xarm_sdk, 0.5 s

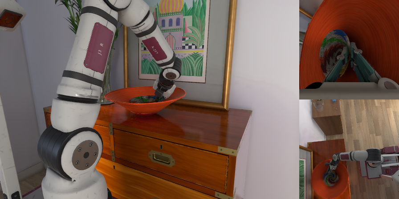R 830 66 70, 50 53 -69, 14 -83 -54, 5. Camera 25 -390 306, 82 52 -24, 53 -85 -3
arm.set_servo_cartesian([830.4, 65.8, 70.4, -141.7, -29.2, -11.6])
arm.set_gripper_position(38)

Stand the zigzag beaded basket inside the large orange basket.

arm.set_servo_cartesian([830.3, 66.9, 67.6, -142.9, -29.2, -10.5])
arm.set_gripper_position(212)
